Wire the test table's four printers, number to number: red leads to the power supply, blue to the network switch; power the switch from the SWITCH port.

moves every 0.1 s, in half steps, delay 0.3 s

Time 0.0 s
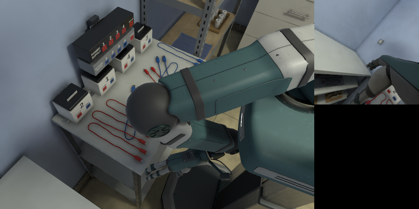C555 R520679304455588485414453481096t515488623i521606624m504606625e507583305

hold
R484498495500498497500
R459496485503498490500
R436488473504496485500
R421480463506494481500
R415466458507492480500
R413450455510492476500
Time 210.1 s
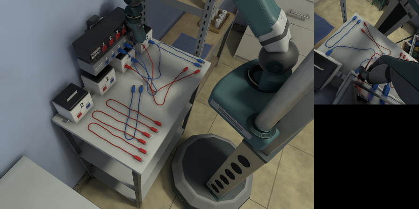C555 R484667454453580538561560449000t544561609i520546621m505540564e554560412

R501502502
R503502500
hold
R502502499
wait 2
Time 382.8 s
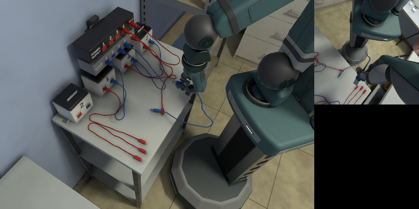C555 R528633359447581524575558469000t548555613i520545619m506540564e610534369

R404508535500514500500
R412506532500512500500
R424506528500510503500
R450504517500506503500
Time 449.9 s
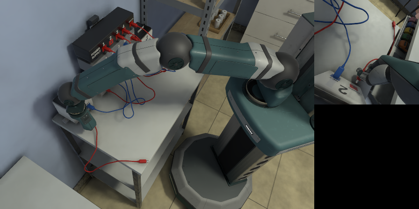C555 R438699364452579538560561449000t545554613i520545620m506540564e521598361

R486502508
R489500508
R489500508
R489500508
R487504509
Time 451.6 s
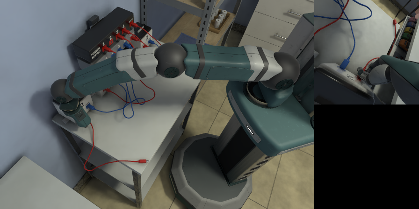C555 R433699367453580538562560449000t545556612i521549621m506540564e519608363

R502502499
hold
hold
hold
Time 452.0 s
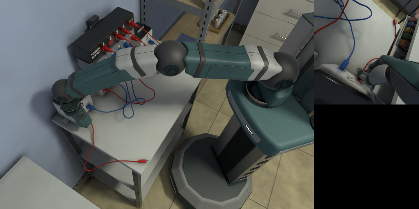C555 R433699367453580538561561449000t545555613i521547620m506540564e519606363

Rt511488502
Rt511481505
Rt504481508i500499500
Rt507497500i500499500
Rt509510493
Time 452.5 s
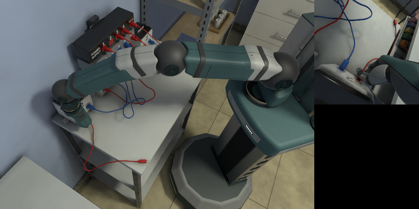C555 R433699366453580538562560450000t547553613i521546620m506540564e519606363

Rt509517489
Rt505511492
Rt501504497
Rt499499500i500499499
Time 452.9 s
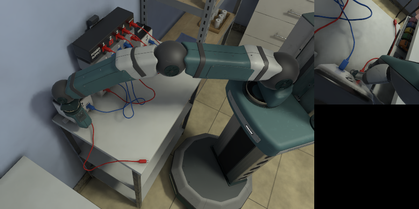C555 R433700366453580538562560450000t558541616i521545620m506540564e519606363

Rt499499501
hold
Ri500498500
hold
R503496500
R506492498
R516482491
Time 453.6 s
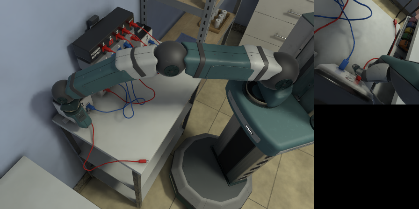C555 R433700366453580538562560450000t562551610i521545620m506540564e519606363

R530470480500504500500
R546456469500518500500
R561450461500536500500t495501502
R567450456499554498500t493501503
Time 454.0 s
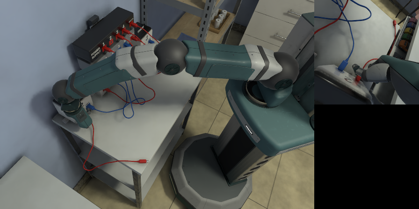C555 R434698365453580538562561450000t562551610i521544620m506540564e520603362

R568454458500568497500t492501503
R562466460500578497500t494501502
R556478464499584498500
R552488467500588500500
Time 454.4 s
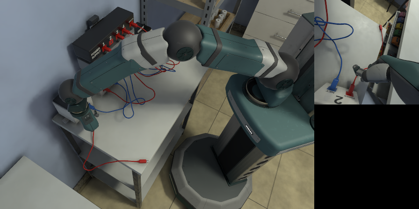C555 R446689359462580547548561437000t558551612i521543620m506540564e526586359

R549492469500590500500
R550494471499590498500t499501500
R552494472499592498500
R554498473500592500500
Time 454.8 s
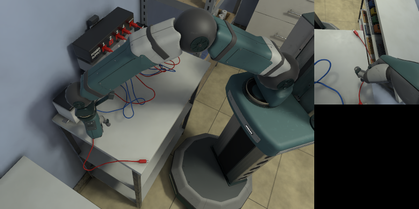C555 R460684352495580560506560420000t552552614i521543620m506540564e531576355

R558504470500592500500
R558516465500590500500
R558524460500588500500
R558532458500586500500
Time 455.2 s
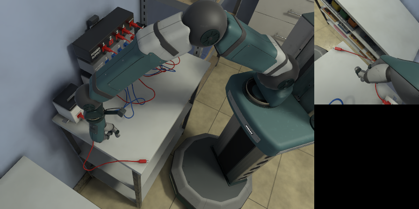C555 R472683346532580550456560433000t551553614i521543620m506540564e535571354

R557536459500580500500
R547542466500562500500
R532542476500542500500
R516538488500524500500
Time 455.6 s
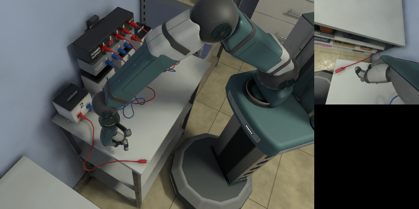C555 R486687337556580521425560471000t551553614i521543620m506540564e538566352

R506532495
R502520499
R500510500500500500500
hold
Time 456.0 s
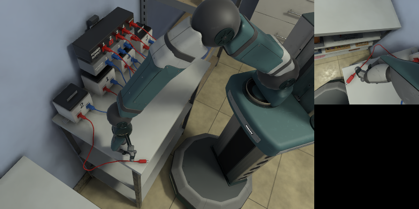C555 R493696331560580502420560498000t551553614i521543620m506540564e538568349

hold
hold
Ri500502500
Rt504500499
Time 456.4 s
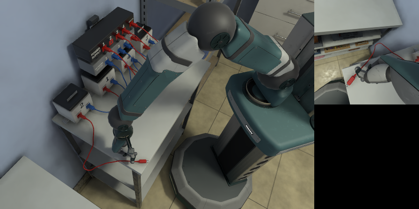C555 R493698331560580501420560499000t551553614i521543620m506540564e537569349

hold
Rt504500499
Rt503501498
Rt503501498
Rt503501498
hold
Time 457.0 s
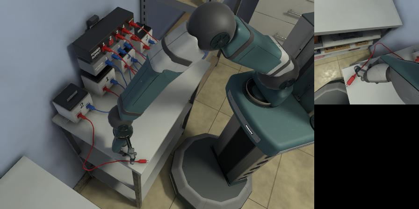C555 R493698331560580501420560499000t555553613i521545620m506540564e537569349

hold
R510504500t500499501
R520510500
R533520501
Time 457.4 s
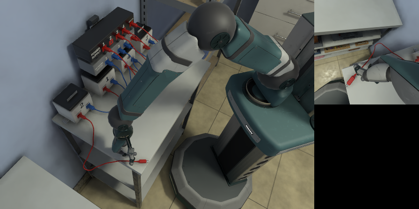C555 R493698331560580501420560499000t559554610i521545620m506540564e537569349

R537526500
R530528500
R516524501t499500500
R504518499
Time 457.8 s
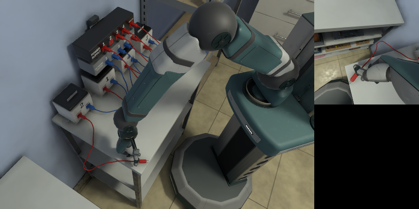C555 R498701331560580501420560499000t559553611i521545620m506540564e537569348

R502510499
hold
hold
hold
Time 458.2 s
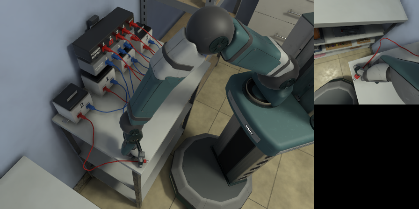C555 R501706331560580501420560499000t558553611i521545620m506540564e536571347

Rt480506502
hold
Rt480506501
Rt481506500i499499500
Rt481505501
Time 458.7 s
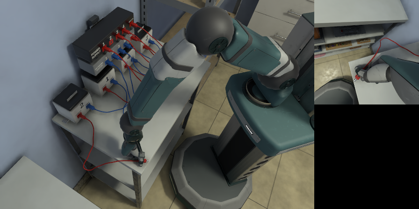C555 R501706331560580501420560499000t549554614i521545620m506540564e536571347

Rt481504501i499498499
Rt482503501i500496498
Rt482502501i501495497
Rt483501502i501494497
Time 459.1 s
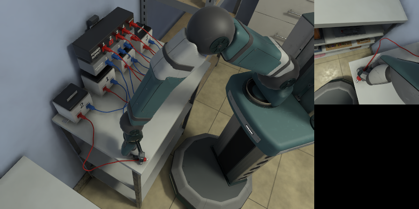C555 R501705331560580501420560498000t544555614i520547620m506540564e536571347

hold
hold
hold
R501496502
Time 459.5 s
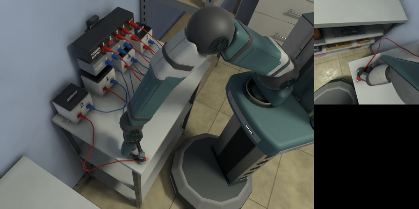C555 R501706331560580501420560499000t544553614i520546620m506540564e536571347

R501488504
R497476512500502500500
R493466520
R490452524500494500500
R488442521500486500500
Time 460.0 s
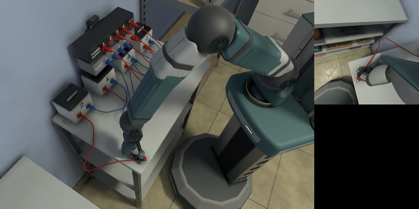C555 R501705331560580501420560499000t544553614i520546620m506540564e537570348

R492452513500486500500
R498472507
R500490503
R500498500500498497500
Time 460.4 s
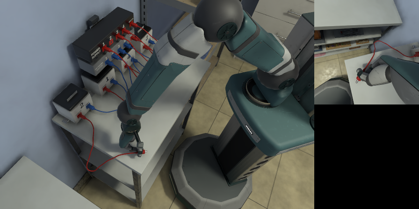C555 R499696335560580503420560496000t544553614i520546620m506540564e540564351

hold
R500500500500500500500
hold
hold
